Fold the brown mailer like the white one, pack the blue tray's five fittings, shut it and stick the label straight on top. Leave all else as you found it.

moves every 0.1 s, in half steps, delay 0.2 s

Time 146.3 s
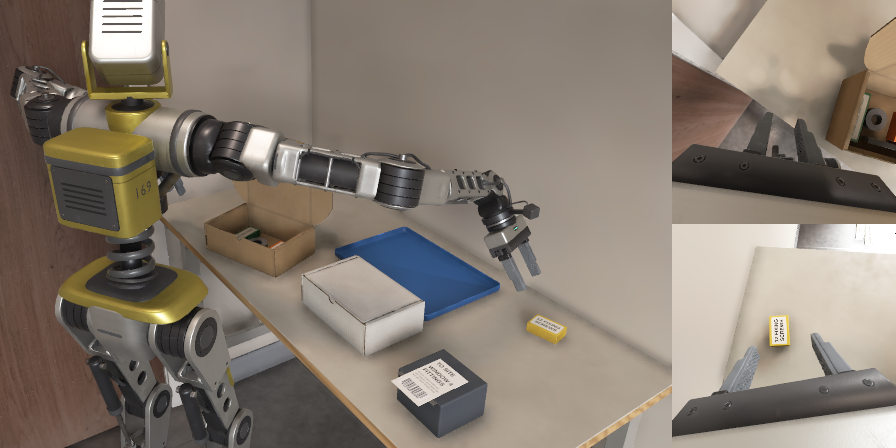C527 R605687546544581461439496421073e527619522 L396685658519592534584502446031e318612651

R522500492499508496500
hold
hold
R500502502
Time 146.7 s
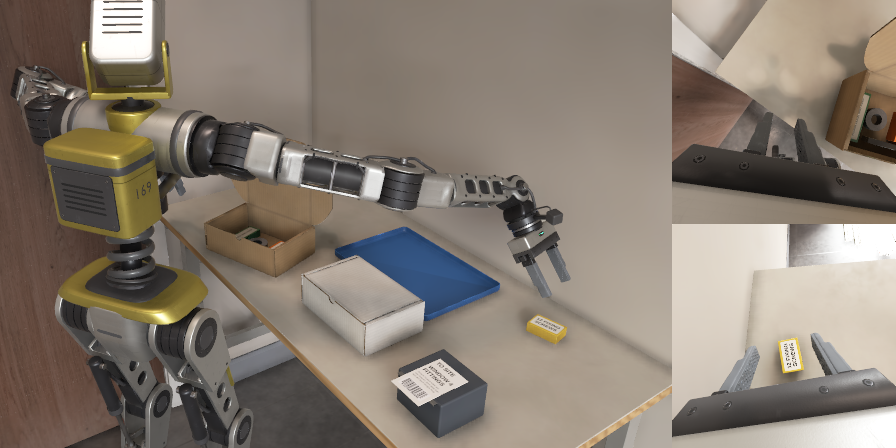C527 R614686541544579457430500428073e528625533 L396685658519592534584502446031e318613651

hold
R500502502 L500502500
R500512502e500512500 L500512500e500508500
R500528500e500528498 L500528500e500526500
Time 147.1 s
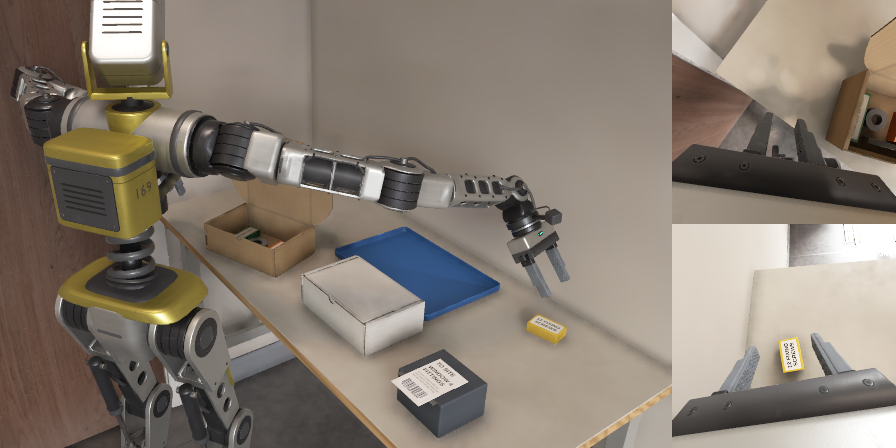C527 R614687542544579457431500428073e528625533 L396685658519592534584502446031e318613651

R500542500e500542498 L500542500e498542500
R500548500e500548500 L500548500e500548500
R500548500e500548502 L500546500e500546500
R500540500e500542498 L500540500e498542500
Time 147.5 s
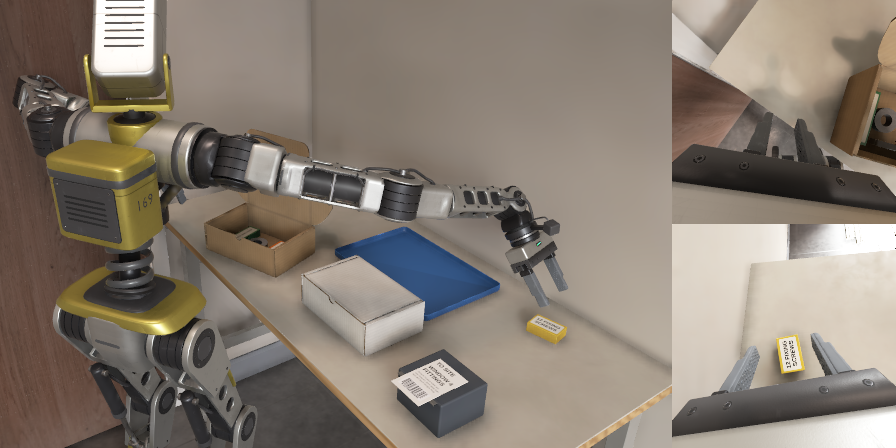C527 R614694542544579457431500428073e528630533 L396692658519592534584502446031e318618651

R500524500e500526498 L500524500e498528500
L500508500
R500500500
hold
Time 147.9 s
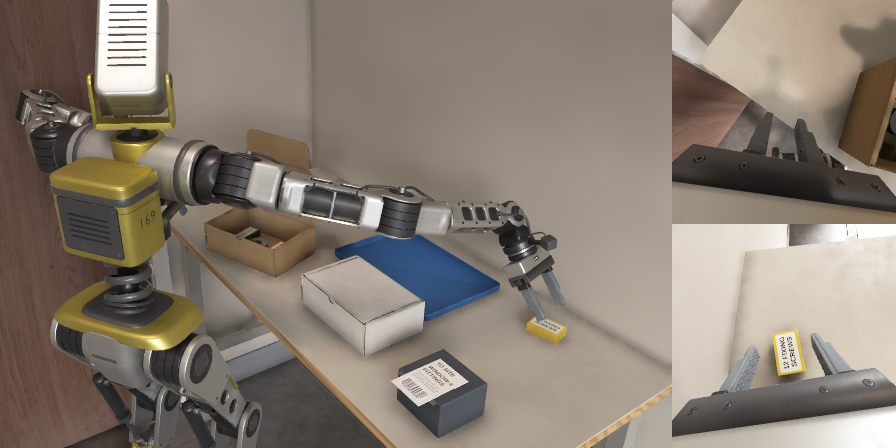C527 R614701542544579457431500428073e528639533 L396699658519592534584502446031e317627651

hold
hold
R498526500500502500500
R498552500502504500500
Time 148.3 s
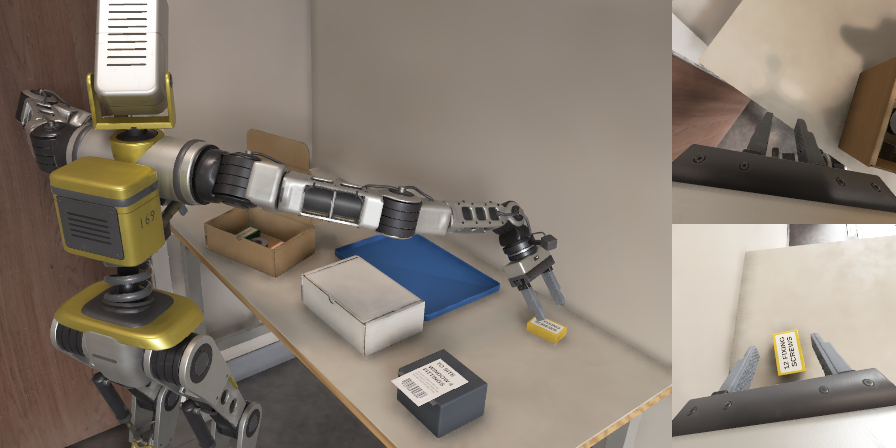C527 R614701542544579457431500428073e528639533 L396700658519592534584502446031e318627651

R500558502
R500548500
R498528500
hold
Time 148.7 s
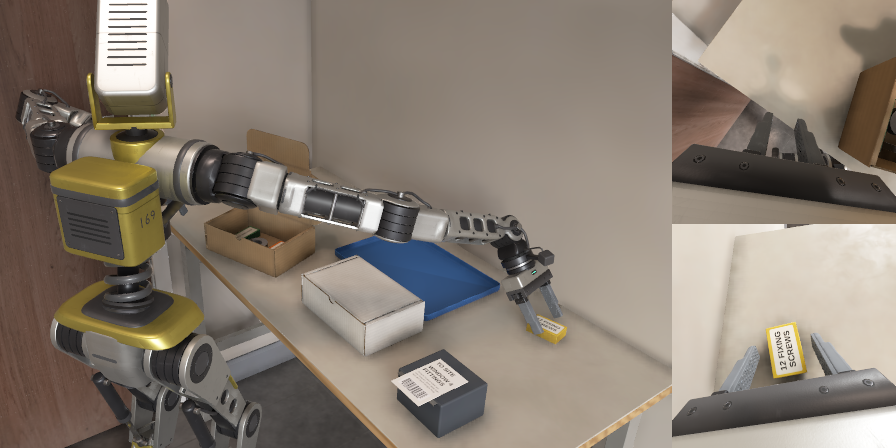C527 R614711542543579457429500429073e528644537 L396700658519592534584502446031e318627651

hold
R502500500500500500496
hold
hold
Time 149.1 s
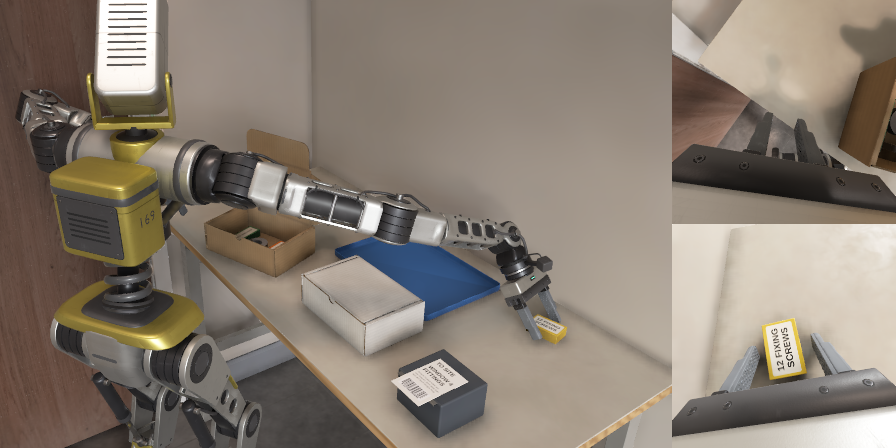C527 R614713542543579457429500429073e527646539 L396700658519592534584502446031e318627651

R500498500500500500496
hold
R500500500498500500496
hold
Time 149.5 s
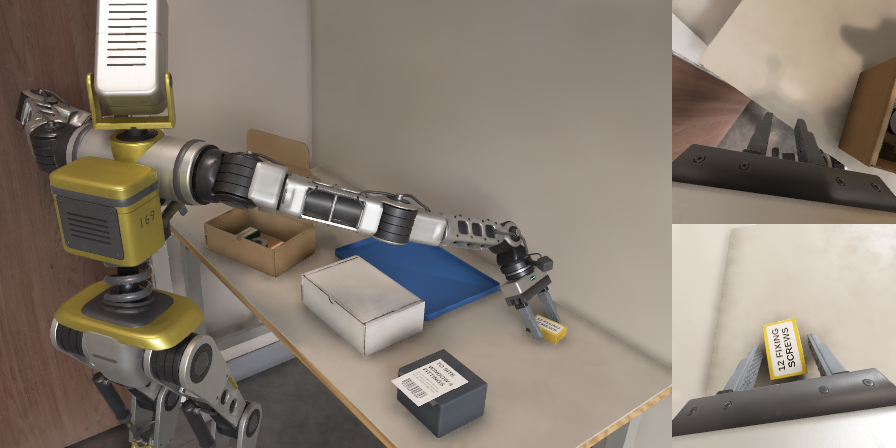C527 R614713542543579457429500429065e527646539 L396700658519592534584502446031e318627651

R500500500500500500496
hold
R500500500500500500496
hold
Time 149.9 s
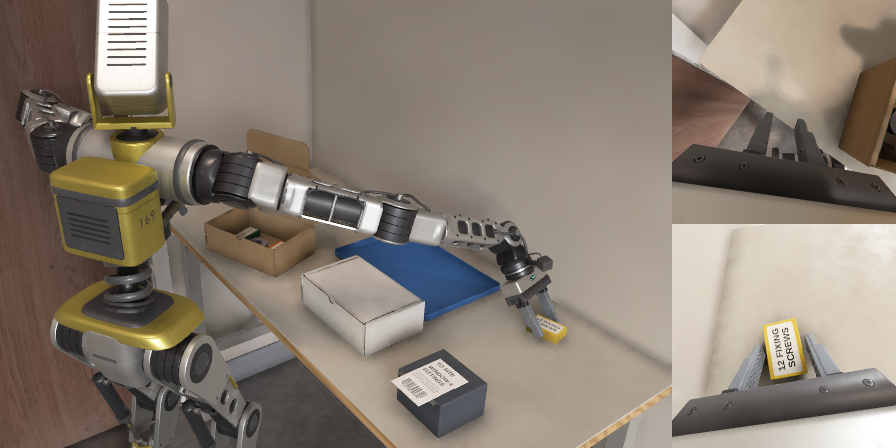C527 R614713542543579457429500429057e527646540 L396700658519592534584502446031e318627651

R500502500500500500496
hold
R500500500500500500496
hold
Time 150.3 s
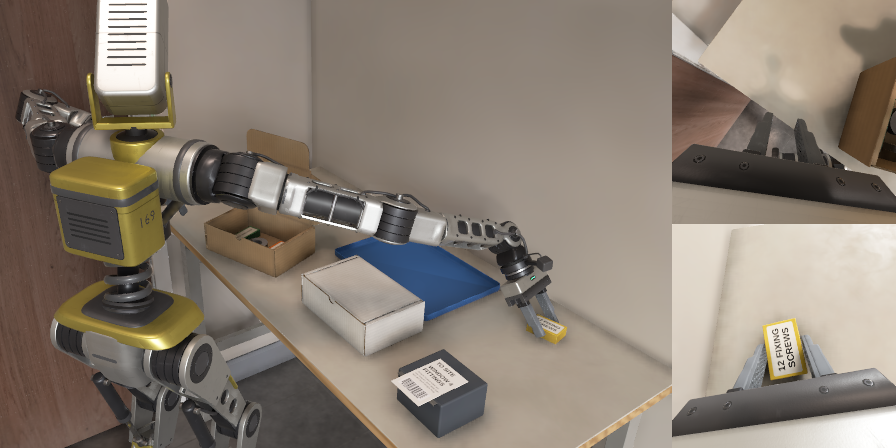C527 R614713542543579456429500429049e527646540 L396700658519592534584502446031e318627651

R500500500500500500496
hold
R500500500500500500496
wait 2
R500494500 L500496500
R500482500e501480496 L500482500e500482500
R500464500e501466494 L500464500e498466500
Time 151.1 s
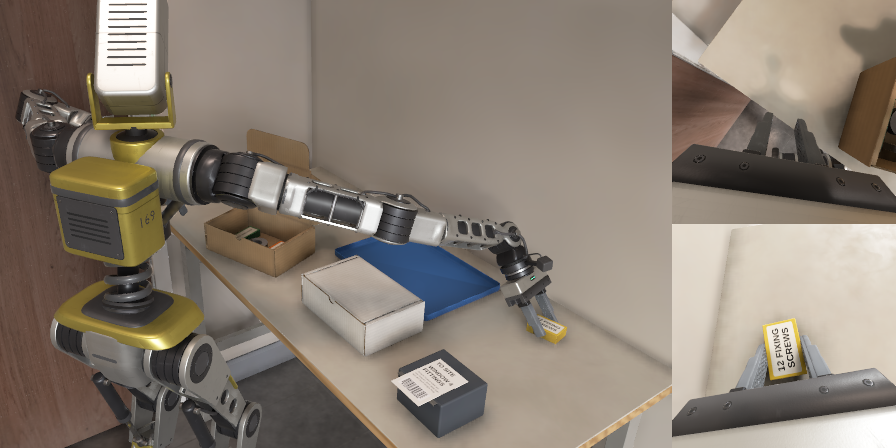C527 R614713542543579456429500429044e527646540 L396700658519592534584502446031e318627651

R498458500e500462492 L500458500e498462500
R498462500e499464496 L500462500e498464500
R500464498e500464500 L500466500e500464500
R500466500e500466500 L500468500e500466500
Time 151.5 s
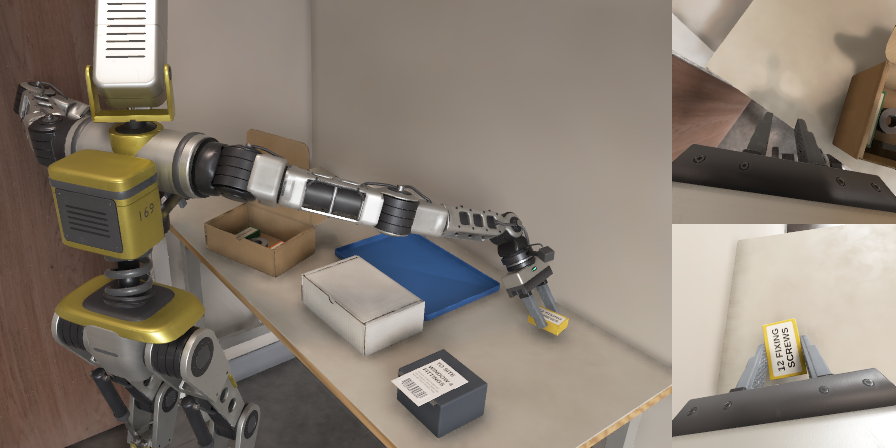C527 R614707542543579457429500429044e527640538 L396693658520592534584502446031e317621651

R500470500e500468502 L500472500e500470500
R500484500e498478508 L500484500e502476500
Re496492509
hold
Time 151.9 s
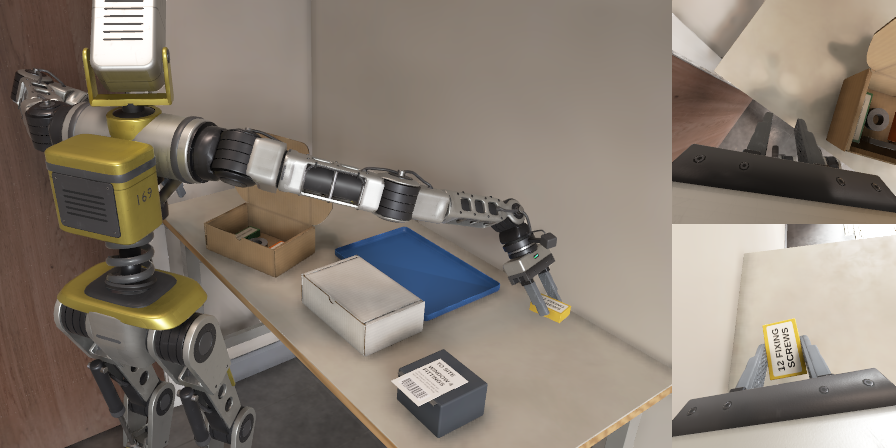C527 R614699542543579456429500429044e527632538 L396686658519592534584502446031e317613651

hold
hold
R500458502500490500500
R495420505500478500500
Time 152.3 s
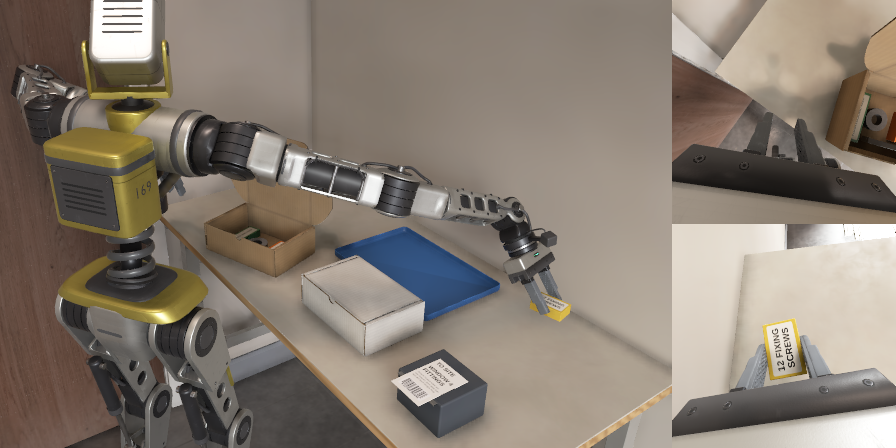C527 R614699542543579456429500429044e527632540 L396685658519592534584502446031e318612651

R472426507500476500500
R444458515500476500500
R424480524500474500500
R403492527502472500500
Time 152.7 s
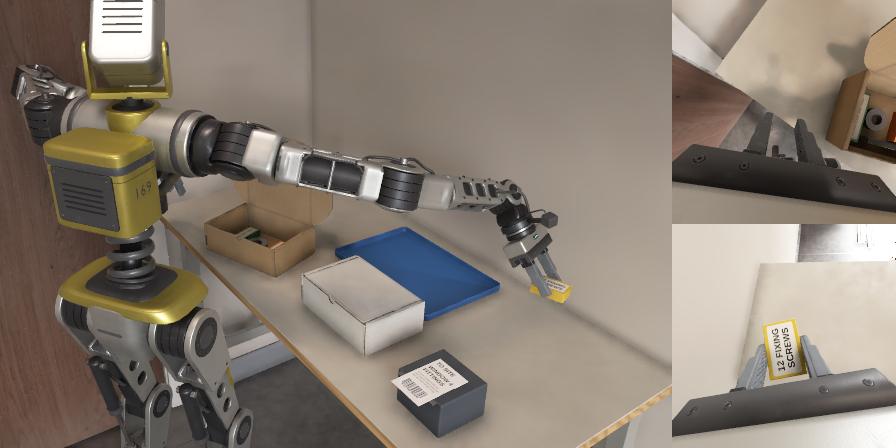C527 R611687543549579462439500421044e527622526 L396685658519592534584502446031e318612651

R386498530502472502500
R379500533500470502500
R375502534500468502500
R373502534500468502500e481470472
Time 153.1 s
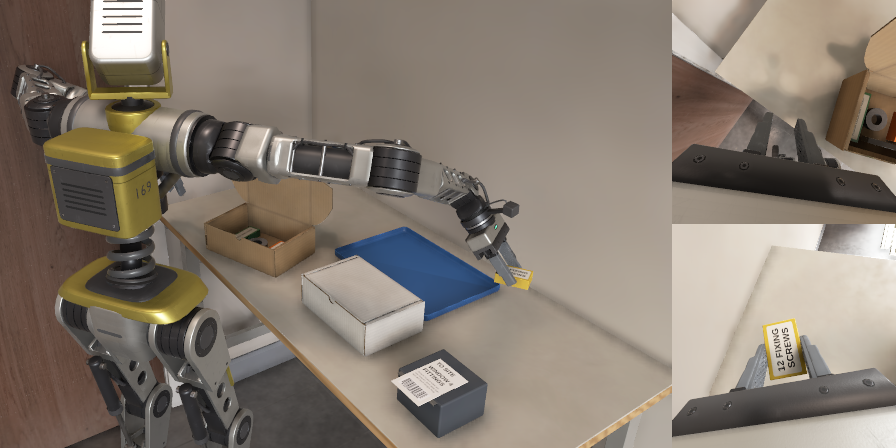C527 R591684549556579474457501410044e523607511 L396685658519592534584502446031e318612651

R373502534500468500500
R374500536500468500500
R376500538500468500500
R387502545500468500500
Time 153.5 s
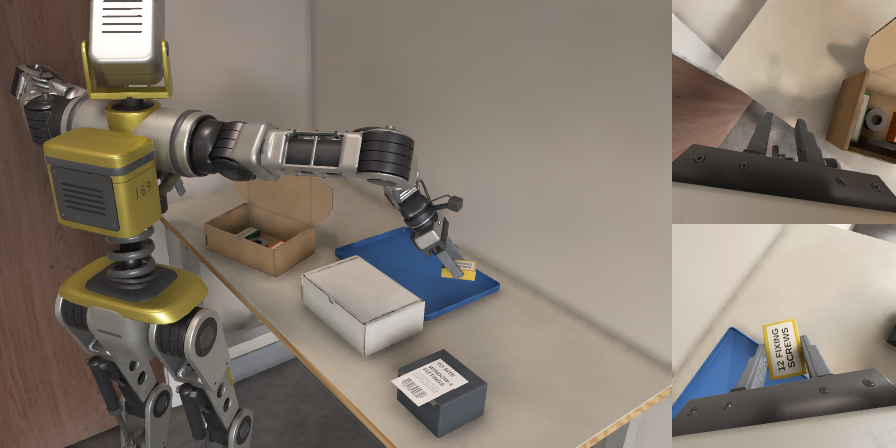C527 R563684557561579488480500402044e519600505 L396685658519592534584502446031e318612651

R402502554500468502500
R428500575500468502500
R449500590500470500500
R454500585500476500500
